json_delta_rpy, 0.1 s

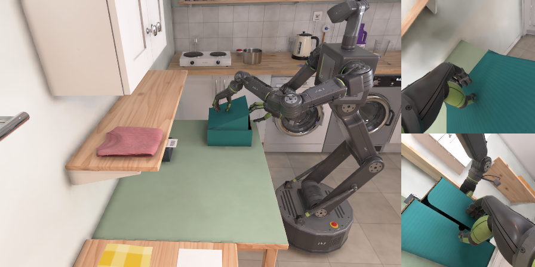R 459 28 938, 89 -2 -45, 45 0 89, 50, tips 15 14 124, 21 79 125, 4 80 125, -13 80 121, -27 82 109. L 628 24 977, 0 1 -100, -94 33 0, 25, tips 15 -27 124, 21 -68 125, 4 -67 125, -12 -68 121, -28 -70 109. Base. Camera 668 1381 1625, 6 -86 -51, -100 -5 -3

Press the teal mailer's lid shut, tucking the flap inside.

{"right": {"position": {"x": 0.5, "y": -0.1, "z": -1.1}, "grip": 0.53}, "left": {"position": {"x": -0.1, "y": 0.3, "z": -0.7}, "grip": 0.32, "thumb": {"thumb_x": -0.2, "thumb_y": 0.1, "thumb_z": 1.0}}}
